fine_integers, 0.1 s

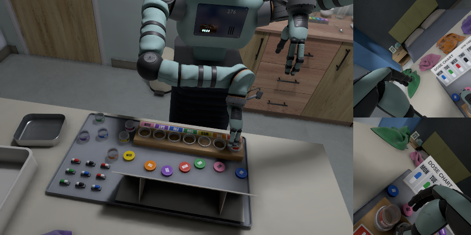R 487 40 90, 1 0 -100, 99 -15 1, 44, tips 13 11 105, 18 67 105, 3 67 105. L 474 109 391, 0 0 -100, -100 0 0, 81, tips 13 10 103, 18 -89 104, 3 -90 105. Base. Camera 1042 -196 721, -71 5 -70, 0 100 7
48710,3954,9005,23759,20491,53,4364,1282,1109,10482,1805,6727,10526,315,6739,10548,47382,10941,39070,22199,-22182,8,8060,1271,1032,10331,1784,-8905,10426,344,-8954,10524,0,0,0

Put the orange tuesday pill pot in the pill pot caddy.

49174,-889,9344,23779,20487,11,4489,1288,1040,10481,1802,6758,10527,316,6821,10548,47382,10828,39081,22211,-22195,-27,8060,1270,1032,10331,1784,-8905,10426,344,-8954,10524,-14,-14,1
